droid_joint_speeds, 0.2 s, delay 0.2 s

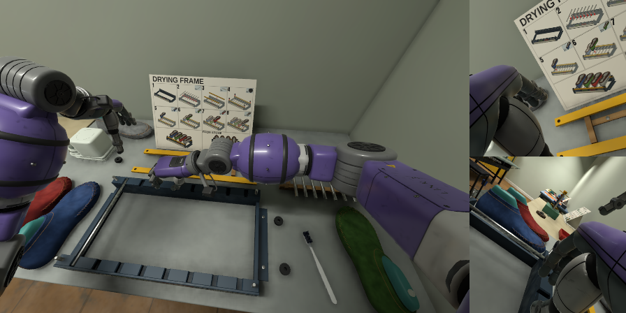R joints 82 21 -87 95 68 -24 -9, 447 161 109, 11 39 -91, 19 89 40, 29, tips 15 23 125, 23 68 125, 6 66 125, -10 40 66. L joints 62 37 -18 108 36 -96 25, 552 250 229, 0 0 -100, -100 0 0, 96, tips 15 12 123, 21 -106 124, 4 -106 125, -12 -107 122. Torso joints 466. Base. Head -7 49. Camera 148 -10 551, 66 -9 -75, -13 -99 0

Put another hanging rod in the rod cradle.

[-0.07, 0.50, 0.23, 0.01, 0.97, -0.28, -1.13, 0.82, 0.000, 0.028, -0.010, 0.000, -0.011, -0.005, 0.000, -0.018, -0.005, 0.000, 0.000, -0.005, 0.00, 0.00, 0.00, 0.00, 0.00, 0.00, 0.00, 0.00, 0.000, 0.000, 0.000, 0.000, 0.000, 0.000, 0.000, 0.000, 0.000, 0.000, 0.000, 0.000, 0.000, 0.000, 0.000, 0.00, 0.00, 0.00]
